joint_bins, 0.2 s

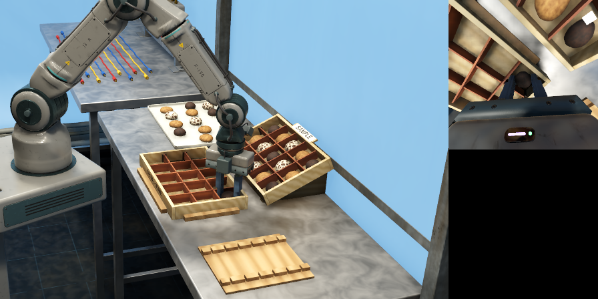R joints 53 34 3 108 -3 37 -74, 364 -382 887, 0 -1 -100, 42 -91 1, 34. Torso joints 523. Base. Camera -678 -1529 1706, 61 68 -41, 76 -65 4

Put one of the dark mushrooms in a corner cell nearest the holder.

128 130 128 128 128 126 128 75 128 128 128 128
